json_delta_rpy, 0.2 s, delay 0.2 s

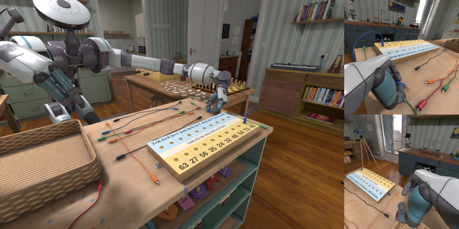R 762 -307 242, 0 48 -88, 100 -1 0, 11, tips 24 36 133, 26 81 135, 8 54 93. L 878 348 3, -41 -49 -77, -78 63 2, 1, tips 24 -47 133, 26 -81 135, 9 -54 93. Camera 1193 -467 372, -53 74 -41, 82 58 -2

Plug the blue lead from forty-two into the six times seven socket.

{"left": {"thumb": {"thumb_x": 0.0, "thumb_y": -0.8, "thumb_z": -0.9}, "index": {"index_x": 0.1, "index_y": 3.9, "index_z": -1.1}, "middle": {"middle_x": 0.9, "middle_y": 0.4, "middle_z": -3.0}}}
